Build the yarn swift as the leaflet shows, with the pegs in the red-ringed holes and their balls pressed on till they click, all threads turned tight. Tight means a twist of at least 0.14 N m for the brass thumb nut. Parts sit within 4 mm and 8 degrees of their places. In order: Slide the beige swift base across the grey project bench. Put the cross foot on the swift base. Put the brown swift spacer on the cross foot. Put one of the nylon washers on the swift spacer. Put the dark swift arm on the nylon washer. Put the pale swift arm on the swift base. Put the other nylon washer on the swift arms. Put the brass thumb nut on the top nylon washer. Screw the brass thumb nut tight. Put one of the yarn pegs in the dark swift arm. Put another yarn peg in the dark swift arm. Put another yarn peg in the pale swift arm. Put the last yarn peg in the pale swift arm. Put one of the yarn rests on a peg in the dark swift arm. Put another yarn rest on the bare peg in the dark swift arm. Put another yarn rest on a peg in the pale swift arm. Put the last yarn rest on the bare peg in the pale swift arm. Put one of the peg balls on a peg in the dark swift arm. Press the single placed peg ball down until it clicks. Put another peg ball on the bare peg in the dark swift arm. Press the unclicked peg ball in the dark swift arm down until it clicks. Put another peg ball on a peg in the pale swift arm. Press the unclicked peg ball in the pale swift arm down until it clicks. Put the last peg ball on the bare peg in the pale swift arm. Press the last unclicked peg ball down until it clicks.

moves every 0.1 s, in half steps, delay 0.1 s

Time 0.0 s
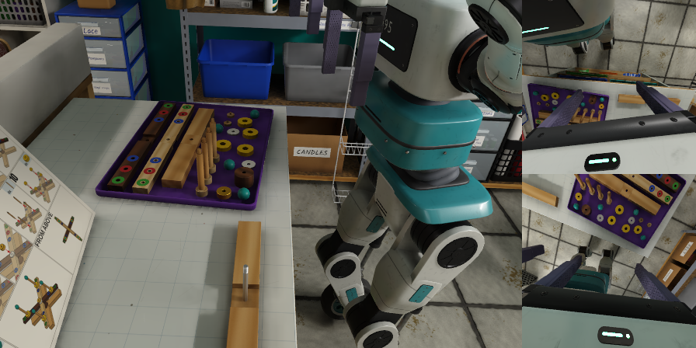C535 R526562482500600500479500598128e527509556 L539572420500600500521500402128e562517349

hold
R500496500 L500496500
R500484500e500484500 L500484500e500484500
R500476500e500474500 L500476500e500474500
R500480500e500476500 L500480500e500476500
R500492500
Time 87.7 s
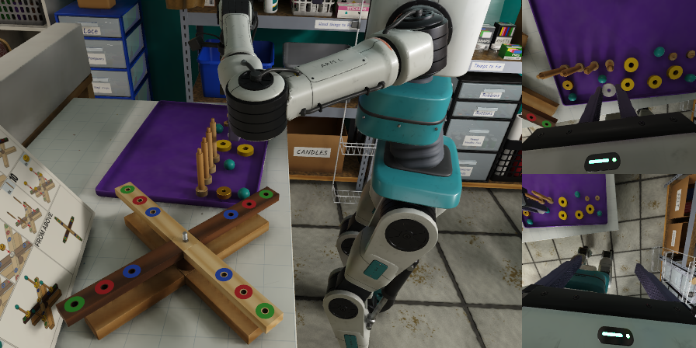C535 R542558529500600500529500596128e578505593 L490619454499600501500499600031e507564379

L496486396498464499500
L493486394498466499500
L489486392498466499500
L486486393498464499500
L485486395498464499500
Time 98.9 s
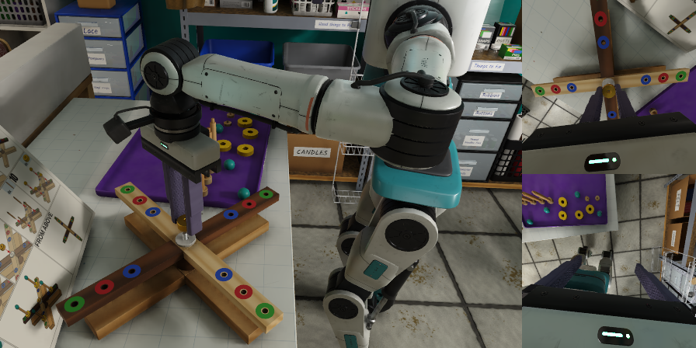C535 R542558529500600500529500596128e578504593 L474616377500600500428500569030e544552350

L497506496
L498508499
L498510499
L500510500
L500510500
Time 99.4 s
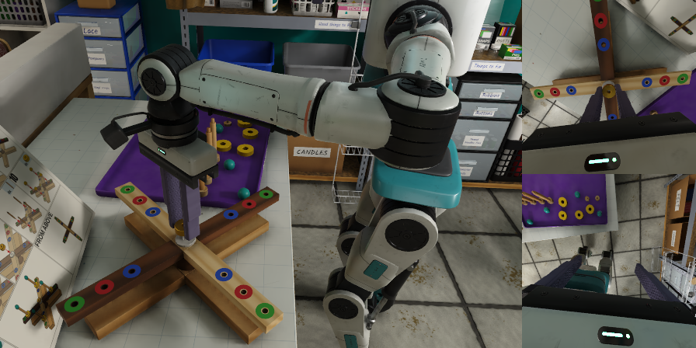C535 R542558529500600500529500596128e578504593 L473618376500600500428500569030e544552350

L500506500
L500502500
hold
hold
L500502500500544500500
L500502500500588500500
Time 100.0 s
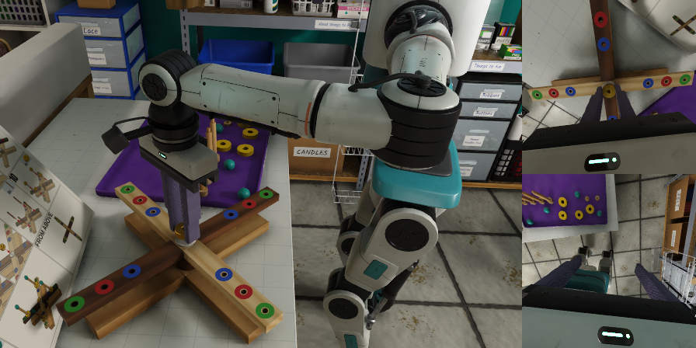C535 R542558529500600500529500596128e578504593 L474619376500600500431500572029e544552350

L500502500500604500500
L500502500500604500500
L500502500500604500500
L500502500500604500500
L500502500500604500500
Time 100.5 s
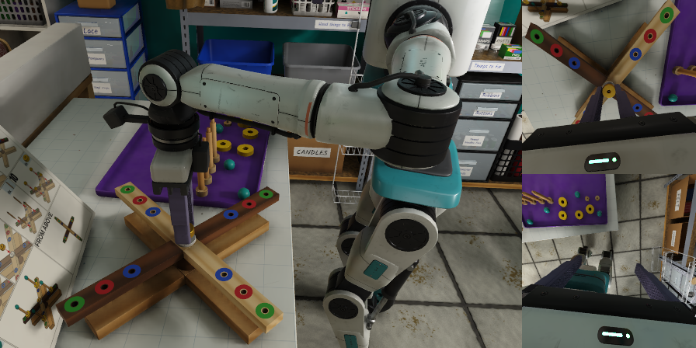C535 R542558529500600500529500596128e578504593 L474619376500600500520500598029e544552350

L500500500500604500500
L500500500500604500500
L500500500500604500500
L500500500500604500500
L500500500500604500500
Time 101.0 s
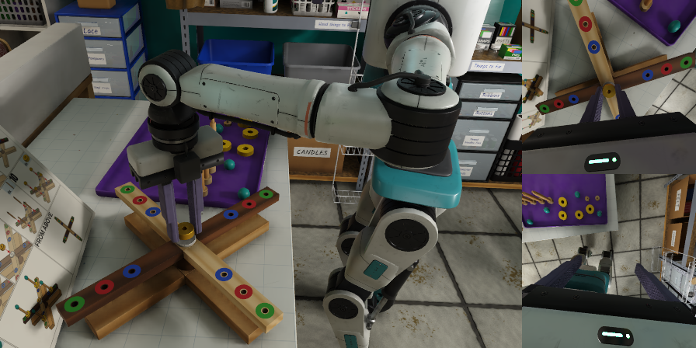C535 R542558529500600500529500596128e578504593 L474620376500600500593500538029e544552350

L500500500500604500500
L500500500500604500500
L500500500500604500500
L500500500500604500500
L500500500500604500500
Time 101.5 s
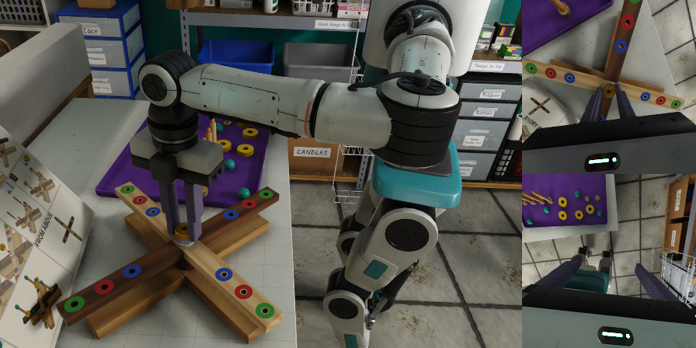C535 R542558529500600500529500596128e578504593 L473620376500600500583500444029e544552350

L500500500500604500500
L500500500500604500500
L500500500500598500500
L500500500500562500500
hold
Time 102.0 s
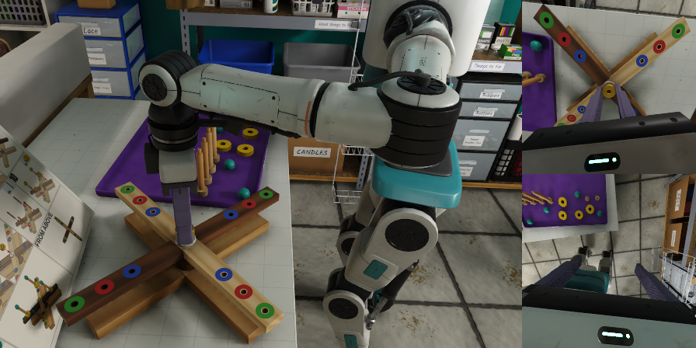C535 R542558529500600500529500596128e578504593 L473620376500600500506500400029e544552350

hold
L500500500500500500500
L500500500500500500512
hold
hold
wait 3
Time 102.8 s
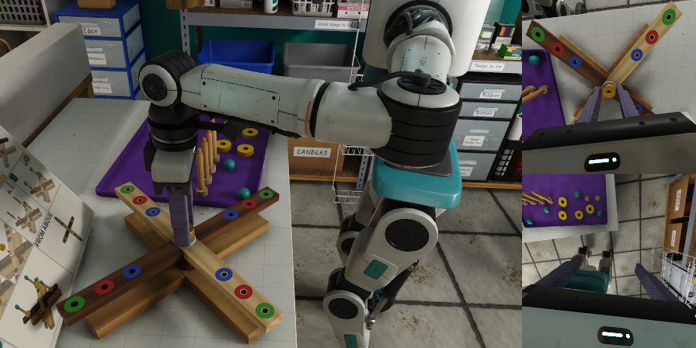C535 R542558529500600500529500596128e578504593 L473620376500600500502500400041e544552350

L500500500500498500500
L500500500500486500500
L500500500500466500500
L500500500500434500500
L500500500500406500500
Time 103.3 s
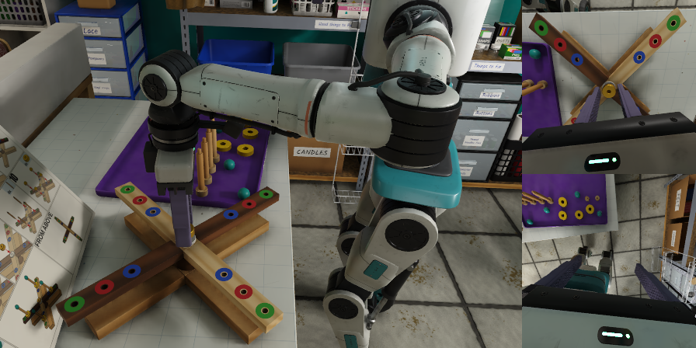C535 R542558529500600500529500596128e578504593 L473620376500600500521500402041e544552350

L500500500500394500500
L500500500500390500500
L500500500500390500500
L500500500500390500500
L500500500500390500500
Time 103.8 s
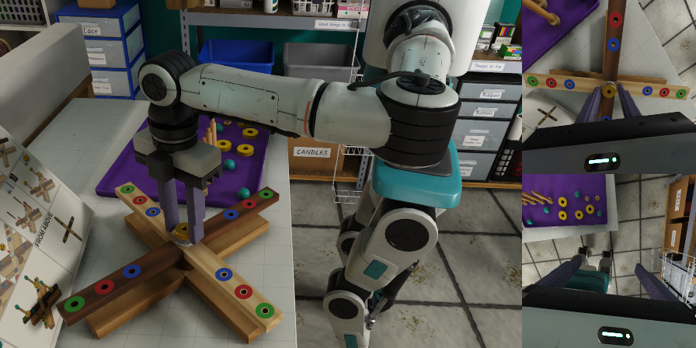C535 R542558529500600500529500596128e578504593 L473620376500600500594500465041e544552350

L502500501500392500500
L502500501500392500500
L500500500500390500500
L498500499499390502500
L500500500499392502500
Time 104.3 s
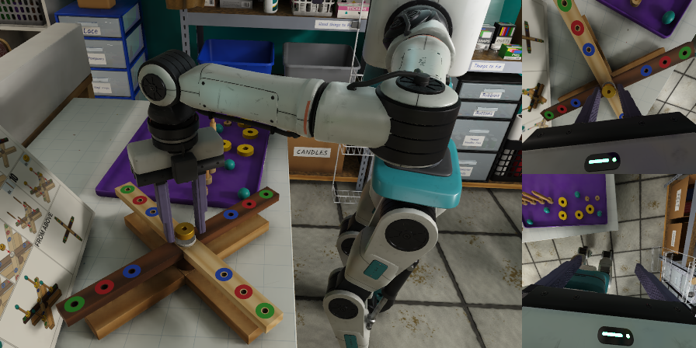C535 R542558529500600500529500596128e578504593 L474620376501600500578500562041e544552350

L500500500500392500500
L500500500500390500500
L500500500500390500500
L500500500500390500500
L500500500500390500500
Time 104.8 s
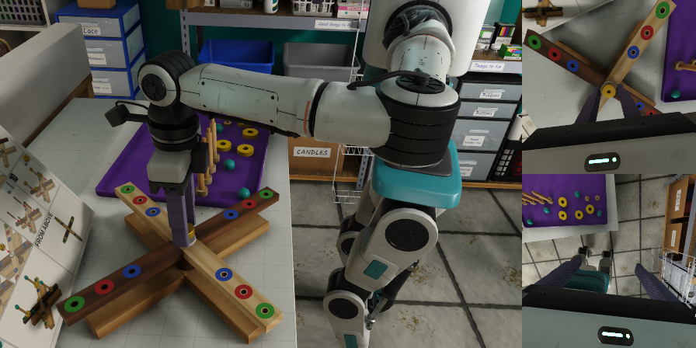C535 R542558529500600500529500596128e578504593 L474620376500600500487500599041e544552350

L500500500500392500500
L500500500500392500500
L500500500500390500500
L500500500500390500500
L500500500500390500500
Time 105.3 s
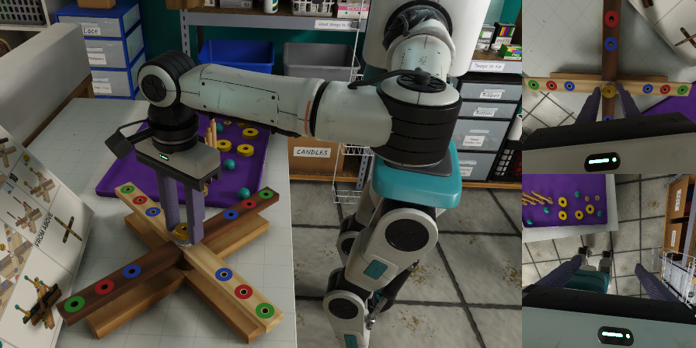C535 R542558529500600500529500596128e578504593 L474620376500600500408500540041e544551350

L500500500500392500500
L500500500498392499500
L500500500498390499500
L500500500500398500500
L500500500500436500500
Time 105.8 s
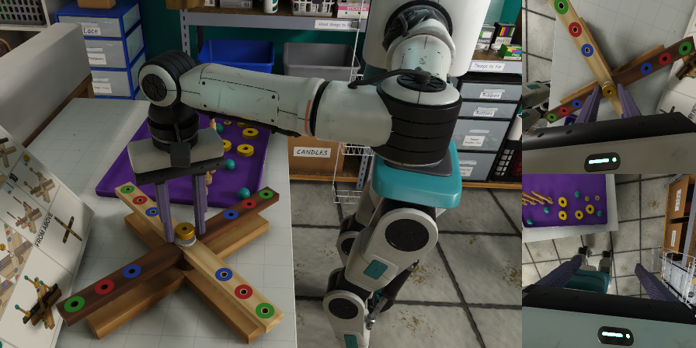C535 R542558529500600500529500596128e578504593 L474620376500600500418500442041e544551350

hold
hold
L500500500500500500460
hold
hold
hold
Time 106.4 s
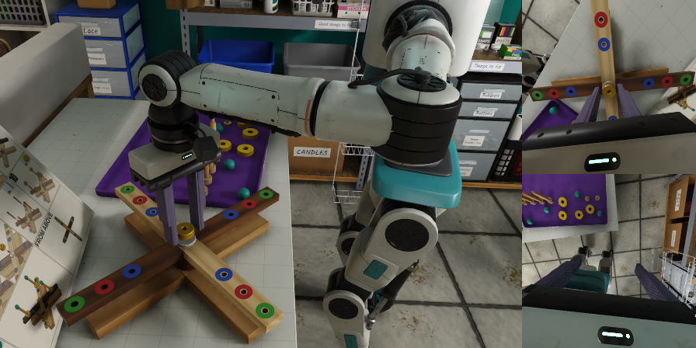C535 R542558529500600500529500596128e578504593 L474620376500600500431500428033e544551350

hold
hold
L500500500500508500500
L500500500500544500500
L500500500500582500500
